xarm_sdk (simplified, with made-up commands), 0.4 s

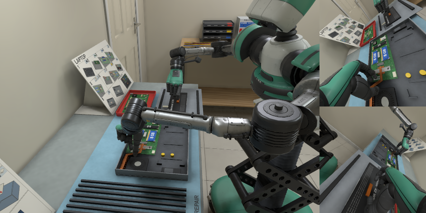R 419 -216 849, 1 0 -100, 25 97 0, 29, tips 16 16 107, 16 77 108, 6 43 74, -10 40 66, -22 39 60. L 635 151 847, 6 1 -100, -16 99 0, 19, tips 15 -28 125, 24 -63 126, 6 -62 126, -10 -41 64, -22 -40 57. Base. Camera 607 769 1330, -9 -88 -47, -99 11 -2
right.set_servo_cartesian([418.6, -216.1, 848.7, 179.8, 0.5, 165.5])
right.set_gripper_position(255)
right.move_thumb(16.2, 16.5, 106.8)
right.move_index(16.4, 77.1, 107.8)
right.move_middle(6.1, 43.4, 74.0)
right.move_ring(-9.8, 40.2, 66.1)
right.move_little(-21.5, 38.6, 59.7)
left.set_servo_cartesian([635.2, 150.7, 847.4, 179.9, 3.6, -170.9])
left.set_gripper_position(173)
left.move_thumb(14.7, -27.9, 125.1)
left.move_index(23.8, -62.6, 125.5)
left.move_middle(6.3, -62.1, 125.5)
left.move_ring(-9.9, -41.2, 64.1)
left.move_little(-21.9, -39.7, 57.4)
base.move(0.0, 0.0, 0.0)

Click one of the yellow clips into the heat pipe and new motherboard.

right.set_servo_cartesian([418.5, -216.2, 848.8, 179.8, 0.5, 165.5])
right.set_gripper_position(252)
right.move_thumb(16.1, 16.4, 106.3)
right.move_index(16.4, 77.2, 107.8)
right.move_middle(6.1, 43.4, 74.1)
right.move_ring(-9.8, 40.1, 66.0)
right.move_little(-21.3, 38.6, 59.7)
left.set_servo_cartesian([635.8, 151.4, 866.2, 181.4, -0.7, -169.9])
left.set_gripper_position(140)
left.move_thumb(14.6, -31.4, 124.1)
left.move_index(23.8, -61.9, 125.5)
left.move_middle(6.3, -62.0, 125.6)
left.move_ring(-9.9, -40.9, 65.0)
left.move_little(-21.8, -39.8, 58.5)
base.move(0.0, -0.1, 0.0)
